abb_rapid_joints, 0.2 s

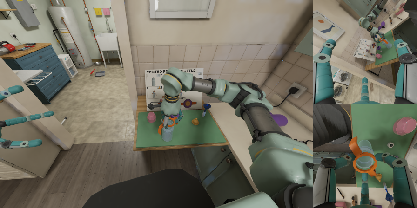R joints 81 40 -75 116 -138 128 -111, 440 -172 155, 0 -1 -100, 78 -63 1, 54, tips 0 -34 146, 31 18 146, -30 18 146. L joints 49 88 -47 114 -23 61 147, 402 265 357, 23 -97 -7, -91 -19 -37, 142, tips 0 82 147, 71 -41 147, -71 -41 147. Torso joints 406. Base. Camera 107 -19 593, 73 -19 -66, -25 -97 0
T_ROB_R: MoveAbsJ [81.3,39.6,-74.7,116.2,-138.0,127.9,-111.4], vmax, fine, tool0;
T_ROB_R: g_MoveTo 53.8;
T_ROB_R: Set_thumb [0.0,-33.9,145.9];
T_ROB_R: Set_index [30.8,18.0,146.2];
T_ROB_R: Set_middle [-30.3,17.7,146.0];
T_ROB_L: MoveAbsJ [48.6,88.4,-47.5,113.5,-23.1,60.8,146.9], vmax, fine, tool0;
T_ROB_L: g_MoveTo 142.1;
T_ROB_L: Set_thumb [0.0,82.0,146.6];
T_ROB_L: Set_index [71.1,-41.0,146.5];
T_ROB_L: Set_middle [-71.1,-41.0,146.5];
Set_torso [405.6];
Set_base [0.0,0.0,0.0];

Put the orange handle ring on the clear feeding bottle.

T_ROB_R: MoveAbsJ [80.6,39.7,-74.8,117.3,-139.1,127.2,-110.3], vmax, fine, tool0;
T_ROB_R: g_MoveTo 38.6;
T_ROB_R: Set_thumb [0.0,-23.3,142.9];
T_ROB_R: Set_index [14.0,9.6,140.2];
T_ROB_R: Set_middle [-14.4,10.0,140.9];
